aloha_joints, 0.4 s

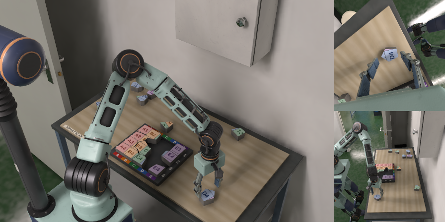R joints -21 50 -60 119 62 50 31, 405 -189 905, 1 0 -100, -95 31 -1, 77. Torso joints 408. Base. Camera -397 -698 2094, 57 50 -65, 64 -77 -3
[-0.358, 0.875, -1.047, 2.083, 1.075, 0.865, 0.535, 0.56, 0.408, 0.000, 0.000, 0.000]

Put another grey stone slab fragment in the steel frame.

[-0.354, 0.878, -1.049, 2.082, 1.077, 0.864, 0.540, 0.56, 0.408, 0.000, 0.000, 0.000]
